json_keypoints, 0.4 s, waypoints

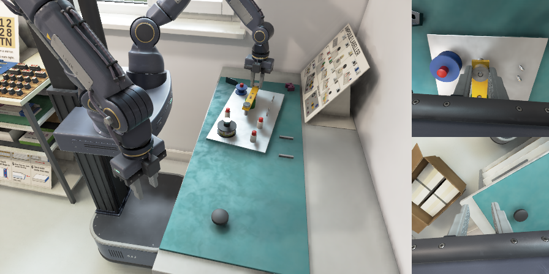R 255 -436 190, 0 0 -100, 48 88 0, 35. L 502 269 75, 0 0 -100, 96 -26 0, 25. Base. Camera 461 -833 714, -12 74 -66, 99 16 0
{"right": {"points": [254.6, -436.4, 310.0, 241.7, -460.5, 190.0, 268.3, -412.1, 190.1]}, "left": {"points": [502.0, 268.5, 194.6, 523.5, 262.7, 74.5, 480.0, 274.6, 74.6]}, "base": [0.0, 0.0, 0.000]}

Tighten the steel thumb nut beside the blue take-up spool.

{"right": {"points": [254.6, -436.8, 310.1, 241.6, -460.6, 190.0, 268.3, -412.2, 190.2]}, "left": {"points": [501.9, 268.0, 194.9, 510.7, 263.9, 74.9, 492.4, 272.4, 74.9]}}
